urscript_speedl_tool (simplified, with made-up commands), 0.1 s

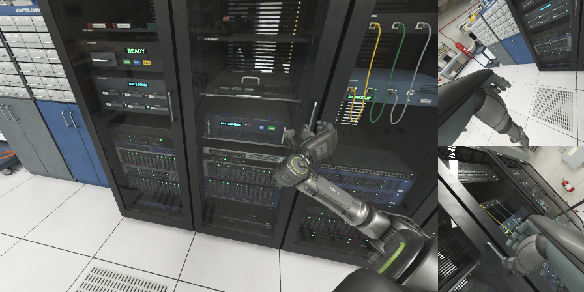R 338 312 633, 15 5 99, 95 -29 -12, 28, tips 17 33 148, 25 79 149, 5 79 149, -15 79 145, -33 82 130. L -552 148 25, 0 100 0, 53 0 -85, 114, tips 18 13 147, 25 -124 148, 5 -124 149, -15 -125 145, -33 -123 122. Camera 1331, 0 53 85, 100 0 0

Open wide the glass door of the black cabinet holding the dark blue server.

right: speedl(in_tool([-0.019, 0.023, 0.024, -0.08, 0.12, 0.12]), a=5)
right: rq_move(194)
right: set_thumb([0.000, 0.000, 0.000])
right: set_index([0.000, 0.000, 0.000])
right: set_middle([0.000, 0.000, 0.000])
right: set_ring([0.000, 0.000, 0.000])
right: set_little([0.000, 0.000, 0.000])
left: speedl(in_tool([0.000, 0.000, 0.000, 0.00, 0.00, 0.00]), a=5)
left: rq_move(0)
left: set_thumb([0.000, 0.000, 0.000])
left: set_index([0.000, 0.000, 0.000])
left: set_middle([0.000, 0.000, 0.000])
left: set_ring([0.000, 0.000, 0.000])
left: set_little([0.000, 0.000, 0.000])
